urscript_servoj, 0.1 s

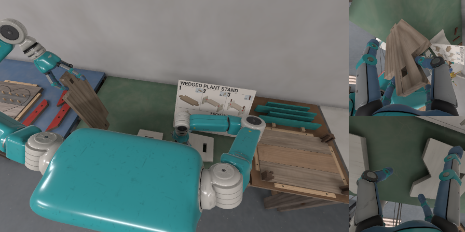R joints 64 42 -77 126 -111 88 37, 306 -128 64, 0 -1 -100, -51 -86 1, 78, tips 0 -45 123, 94 0 110, 0 46 123, -96 0 108. L joints 59 98 -22 112 -44 99 46, 319 343 414, 0 -42 -91, 100 0 -1, 50, tips 0 31 122, 75 0 122, 0 -32 122, -75 0 122. Torso joints 482. Base. Camera -87 -145 878, 57 8 -82, 18 -98 2
servoj([1.1167, 0.7273, -1.3417, 2.1992, -1.9415, 1.5438, 0.6395]) # right
rq_move(97) # right
set_thumb([0.000, -0.045, 0.123]) # right
set_index([0.094, 0.000, 0.110]) # right
set_middle([0.000, 0.046, 0.123]) # right
set_ring([-0.096, 0.000, 0.108]) # right
servoj([1.0253, 1.7154, -0.3773, 1.9479, -0.7700, 1.7231, 0.7943]) # left
rq_move(155) # left
set_thumb([0.000, 0.031, 0.122]) # left
set_index([0.075, 0.000, 0.122]) # left
set_middle([0.000, -0.032, 0.122]) # left
set_ring([-0.075, 0.000, 0.122]) # left
set_torso([0.482])
set_base([0.000, 0.000, 0.0000])

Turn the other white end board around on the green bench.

servoj([1.1163, 0.6224, -1.3263, 2.1516, -1.9507, 1.5883, 0.8459]) # right
set_thumb([0.000, -0.046, 0.123]) # right
set_index([0.097, 0.000, 0.107]) # right
set_ring([-0.095, 0.000, 0.108]) # right
servoj([1.0277, 1.7148, -0.3766, 1.9453, -0.7684, 1.7257, 0.7950]) # left
rq_move(185) # left
set_thumb([0.000, 0.007, 0.112]) # left
set_index([0.076, 0.000, 0.122]) # left
set_middle([0.000, 0.003, 0.104]) # left
set_base([0.000, 0.000, 0.0001])
